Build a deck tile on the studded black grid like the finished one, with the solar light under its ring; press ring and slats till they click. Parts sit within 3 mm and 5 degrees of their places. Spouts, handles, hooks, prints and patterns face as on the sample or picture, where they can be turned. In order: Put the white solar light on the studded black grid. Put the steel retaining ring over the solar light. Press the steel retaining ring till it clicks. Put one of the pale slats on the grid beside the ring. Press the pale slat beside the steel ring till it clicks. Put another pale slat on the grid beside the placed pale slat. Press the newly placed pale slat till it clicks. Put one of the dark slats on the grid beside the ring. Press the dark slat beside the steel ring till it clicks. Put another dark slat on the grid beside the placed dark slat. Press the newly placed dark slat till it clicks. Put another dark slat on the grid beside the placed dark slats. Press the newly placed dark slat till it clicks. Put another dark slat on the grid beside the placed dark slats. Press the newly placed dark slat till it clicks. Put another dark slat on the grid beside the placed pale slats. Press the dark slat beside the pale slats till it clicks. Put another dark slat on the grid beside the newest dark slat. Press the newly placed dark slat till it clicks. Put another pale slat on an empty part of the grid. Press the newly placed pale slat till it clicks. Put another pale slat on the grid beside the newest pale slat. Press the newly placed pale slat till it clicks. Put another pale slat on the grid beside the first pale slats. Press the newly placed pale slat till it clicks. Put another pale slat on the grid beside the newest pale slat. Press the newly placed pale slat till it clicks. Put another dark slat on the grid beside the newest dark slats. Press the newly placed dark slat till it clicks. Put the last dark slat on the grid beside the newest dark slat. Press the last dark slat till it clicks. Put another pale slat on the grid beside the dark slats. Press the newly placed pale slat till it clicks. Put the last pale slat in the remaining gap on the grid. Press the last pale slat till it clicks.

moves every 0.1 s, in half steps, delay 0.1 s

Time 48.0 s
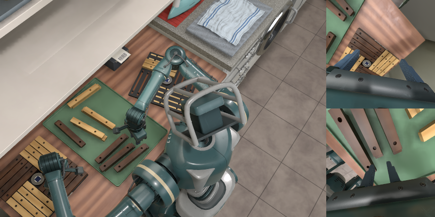C560 R495880424500600500441500581033e533807487 L428843361499600500482500402110e457820299

R481504429500484500500
R488506455499490502500
R494504481499494502500
R499502493
hold
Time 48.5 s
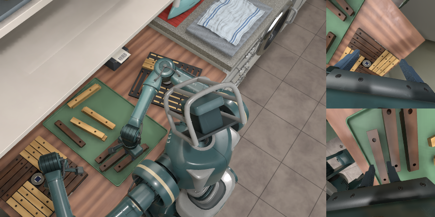C560 R491881408500600500431500572033e523808474 L428843361499600500482500402110e457820299

hold
R501510503
R501520503
R501524503
R499522502
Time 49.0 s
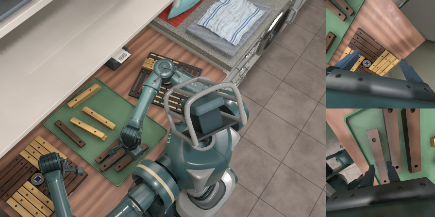C560 R492883408500600500431500572033e523810474 L428843361499600500482500402110e457820299

R500516500
R500510500
hold
hold
R500500500500500500467
hold
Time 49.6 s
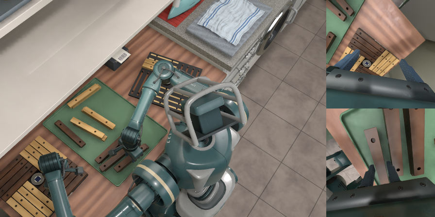C560 R491886408500600500431500572033e523811474 L428843361499600500482500402110e457820299

hold
hold
hold
hold
R500486500
R502470505
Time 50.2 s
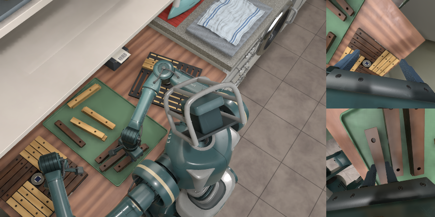C560 R491886408500600500431500572025e523811474 L428843361499600500482500402110e457820299

R508458527500496500500
R515456553500492500500
R520470581500490500500
R525488602501488498500
R527498610501486498500
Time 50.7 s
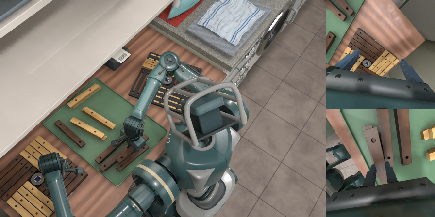C560 R494878418499600500427500569025e530806483 L428843361499600500482500402110e457820299

R529500611500484500500
R529500611500486500500
R529500611501486498500e588496561
R527500610501486498500e588496552
R526500612500486500500e586500542
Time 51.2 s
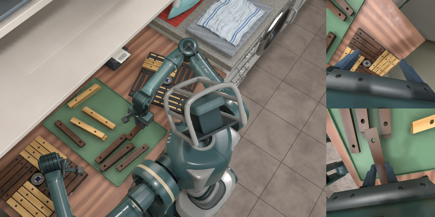C560 R501877448500600500419500559025e551806502 L428843361499600500482500402110e457820299

R528500613500486500500
R528500613502484501500
R529500611503484499500
R529500611501484498500
R527500610501486498500
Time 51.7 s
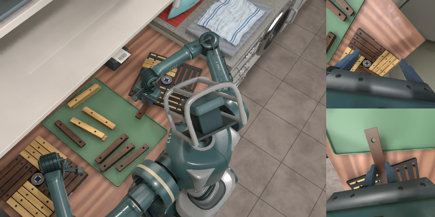C560 R509877477500600500412500547025e574808512 L428843361499600500482500402110e457820299

R528500608500486500500
R525506602502486501500
R521514588502488501500e533504502
R513524557
R505526525
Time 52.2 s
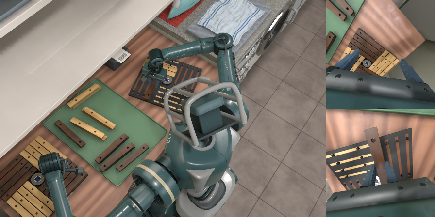C560 R515879504500600500407500536025e589811514 L429843361499600500482500402110e457820299

R502520505501498498500
R500506500500498500500
hold
hold
R499506497
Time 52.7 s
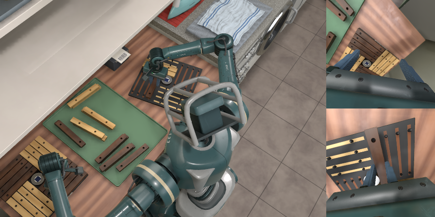C560 R516883507500600500406500534025e590812514 L428843361499600500482500402110e457820299

R499514497
R499518497
R500518500
R500516500
R500512500
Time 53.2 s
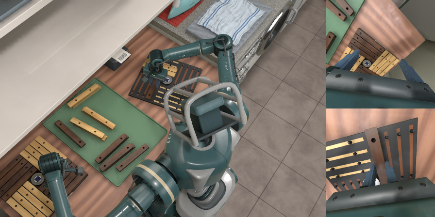C560 R516886507500600500406500534025e589813514 L428843361499600500482500402110e457820299

R500508500
hold
hold
hold
R500500500500500500510
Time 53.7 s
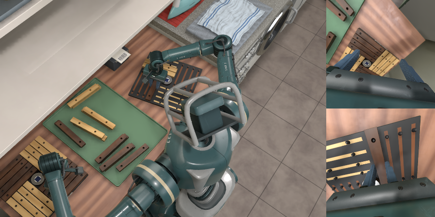C560 R516888507500600500406500534025e589814514 L428843361499600500482500402110e457820299

R500500500500500500508
hold
hold
R500496500
R500488500
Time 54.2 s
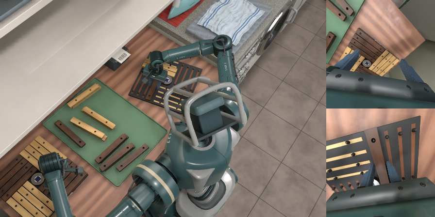C560 R516888507500600500406500534033e589814514 L428843361499600500482500402110e457820299

R500486500
hold
hold
R500500500500500500480
hold
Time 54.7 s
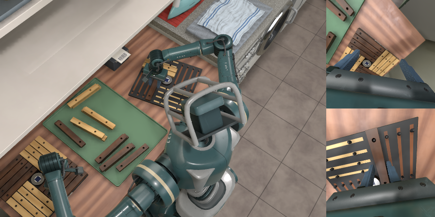C560 R516886507500600500406500534033e589813514 L428843361499600500482500402110e457820299

hold
hold
hold
R500506500
R500514500
R500520500
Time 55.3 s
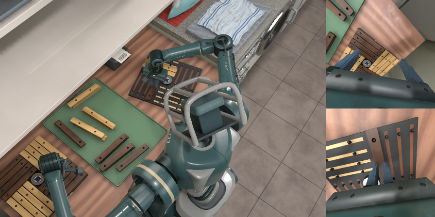C560 R516886507500600500406500534013e589813514 L428843361499600500482500402110e457820299

R500524500
R500530500
R500534500
R501536498
hold
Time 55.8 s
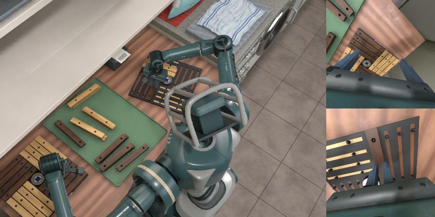C560 R516887507500600500406500534014e589814514 L429843360499600500482500402110e457820299

hold
R501520498
R500502496
R495478479500504500500
R489456458499506502520
R484458428499510502500
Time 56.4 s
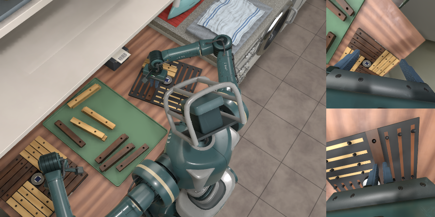C560 R516886505501600500406501535013e588814514 L428844361499600500482500402110e457820299

R478480406500512500500e457480495
R475498394500514500500e445484493
R474500393500514500500
R475500394500514500500
R474500393500514500500
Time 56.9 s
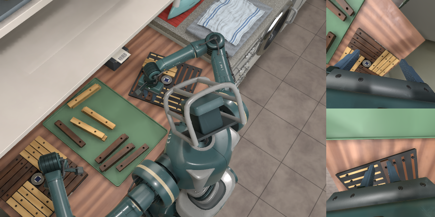C560 R510880482500600500411500545033e577809513 L428843361499600500482500402110e457820299

R475502391500516500500
R474500393499516502500
R475500394497514501500
R475500394498514499500e414494454
R474502393500514500500e411494446
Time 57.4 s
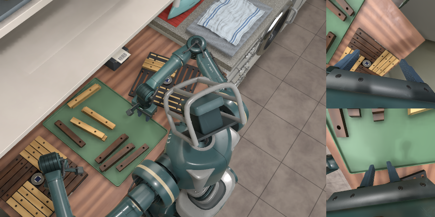C560 R504880454500600500417500556033e556809505 L428843361499600500482500402110e457820299

R474500393500514500500e418496442
R475500394499514502500
R477502395499516502500
R476502396500514500500
R478506406498512499500
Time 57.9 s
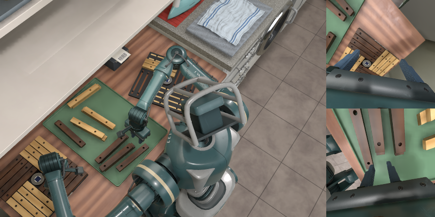C560 R497880425500600500426500567033e534808489 L428843361499600500482500402110e457820299

R483512434497510501500
R490516463499506502500
R496512486
hold
hold
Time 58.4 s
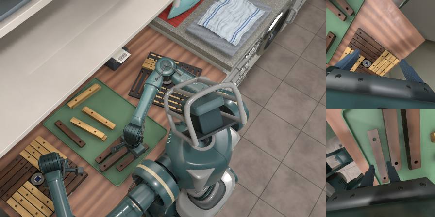C560 R494883410500600500431500572033e525810477 L428843361499600500482500402110e457820299

R502500501
hold
hold
R500512500
R500526500
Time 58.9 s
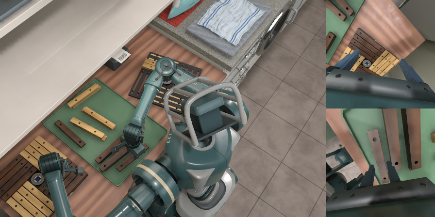C560 R494883410500600500431500572033e525811477 L428843361499600500482500402110e457820299

R500532500
R500528500
R500520500
R498510499
hold
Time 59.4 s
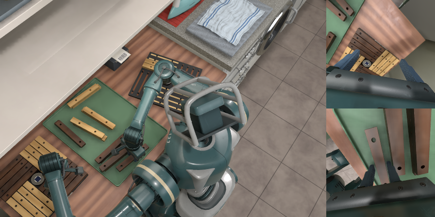C560 R494890410500600500431500572033e524814476 L428843361499600500482500402110e457820299

hold
R500500500500500500467
hold
hold
hold
hold
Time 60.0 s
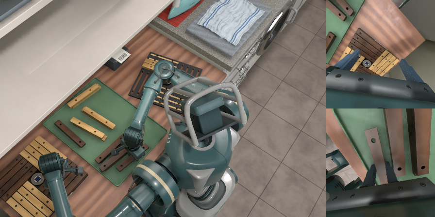C560 R494890410500600500431500572026e524814476 L428843361499600500482500402110e457820299

hold
R500488500
R501474503
R502454510500498500500
R506444523500496500500
R508452552500494500500
